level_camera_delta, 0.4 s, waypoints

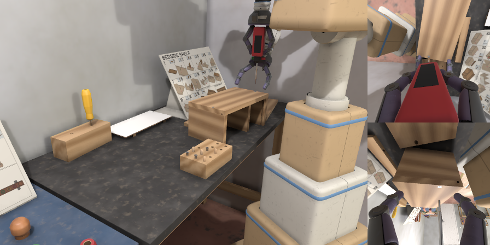R 277 268 1154, -41 75 -51, 78 0 -62, 107, tips 0 -62 146, 0 62 147. L 289 135 1133, 1 100 -1, -88 1 48, 35, tips 0 27 144, 0 -24 145. Base. Camera 430, 0 36 93, 100 0 0

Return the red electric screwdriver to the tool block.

R504484505500500500502t500500500i500501500 L501494499500500500485t500455472i500559454 B500500500
